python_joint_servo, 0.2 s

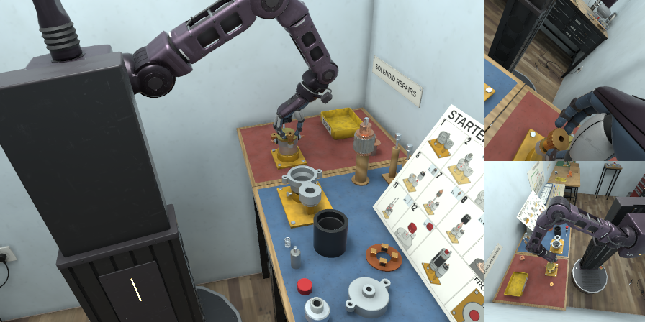R joints 13 121 -94 92 0 65 14, 75 -501 114, 0 -1 -100, 24 97 -1, 25, tips 13 20 104, 20 58 105, 5 58 105, -8 34 53, -18 33 47. Torso joints 712. Base. Camera -776 -179 645, 81 -16 -56, -27 -96 -11
arm.servo_j([0.220, 2.119, -1.648, 1.602, -0.005, 1.130, 0.252])
arm.gripper.move(0.025)
arm.move_thumb(0.013, 0.020, 0.104)
arm.move_index(0.020, 0.058, 0.105)
arm.move_middle(0.005, 0.058, 0.105)
arm.move_ring(-0.008, 0.034, 0.053)
arm.move_little(-0.018, 0.033, 0.047)
torso.move(0.712)
base.move(0.000, 0.000, 0.000)

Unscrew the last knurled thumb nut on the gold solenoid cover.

arm.servo_j([0.326, 2.178, -1.837, 1.694, 0.346, 0.988, 0.417])
arm.move_thumb(0.012, 0.021, 0.104)
arm.move_ring(-0.008, 0.034, 0.054)
arm.move_little(-0.018, 0.033, 0.049)
